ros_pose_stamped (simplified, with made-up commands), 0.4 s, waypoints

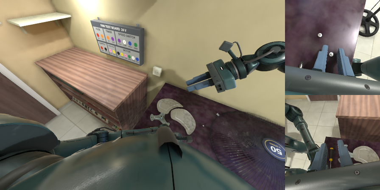R 420 -114 1132, 0 77 -64, 100 0 0, 24. L 264 -186 768, -16 -62 -77, -97 23 1, 22. Base. Head 11 49. Camera 106 16 1395, 65 13 -75, 20 -98 0
right_pose: {position: {x: 0.4198, y: -0.1143, z: 1.1316}, orientation: {x: -0.641, y: -0.641, z: -0.298, w: 0.301}}
right_gripper: {position: 0.0240}
left_pose: {position: {x: 0.2641, y: -0.1864, z: 0.7675}, orientation: {x: 0.583, y: -0.737, z: 0.209, w: 0.271}}
left_gripper: {position: 0.0217}
base: {forward: 0.0000, left: 0.0000, turn_left: 0.000}
head: {pan: 0.200, tilt: 0.850}

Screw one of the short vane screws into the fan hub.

left_pose: {position: {x: 0.2644, y: -0.1876, z: 0.7707}, orientation: {x: 0.583, y: -0.737, z: 0.209, w: 0.270}}
left_gripper: {position: 0.0000}
head: {pan: 0.201, tilt: 0.847}
